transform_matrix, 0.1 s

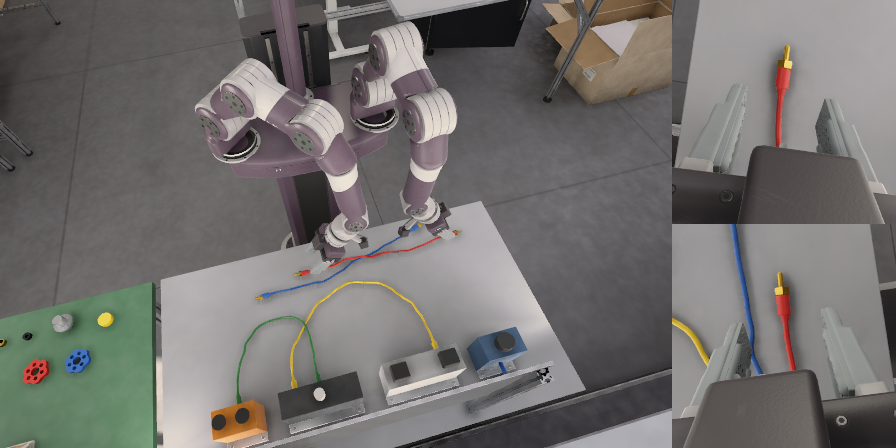R 318 -57 71, 0 -55 -83, -100 -2 1, 56. L 308 346 68, -1 55 -84, 100 1 0, 56. Base. Camera 821 -66 1073, -52 8 -85, 23 97 -5
right matrix: 0.021 -1.000 -0.002 0.318 -0.835 -0.016 -0.551 -0.057 0.551 0.013 -0.835 0.071; gripper: 0.056
left matrix: -0.010 1.000 -0.008 0.308 0.838 0.013 0.545 0.346 0.545 -0.001 -0.838 0.068; gripper: 0.056
base: 0.000 0.000 0.000

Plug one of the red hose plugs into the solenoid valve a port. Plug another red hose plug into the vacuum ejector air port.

right matrix: 0.007 -1.000 -0.012 0.318 -0.834 0.001 -0.551 -0.063 0.551 0.014 -0.834 0.059; gripper: 0.028
left matrix: -0.017 1.000 -0.013 0.307 0.838 0.021 0.544 0.351 0.545 -0.002 -0.839 0.058; gripper: 0.029
